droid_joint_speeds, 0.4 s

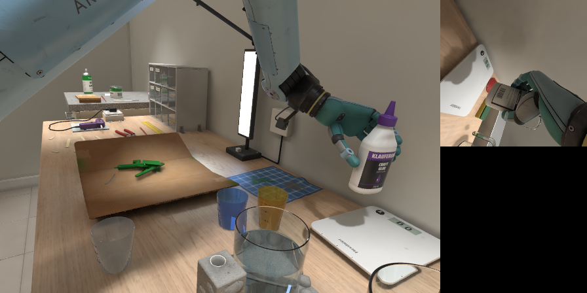R joints 4 44 29 88 -89 79 56, 907 -84 971, -22 -80 -57, 97 -25 -1, 58, tips 16 10 124, 21 83 125, 4 83 125, -12 83 122, -27 83 110. Torso joints 553. Camera 411 -321 1133, 52 80 -31, 85 -53 6

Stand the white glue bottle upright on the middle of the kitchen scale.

[0.02, 0.23, -0.09, -0.01, -0.17, -0.05, 0.18, 0.55, 0.000, 0.000, 0.000, 0.000, 0.000, 0.000, 0.000, 0.000, 0.000, 0.000, 0.000, 0.000, 0.000, 0.000, 0.000, 0.000]
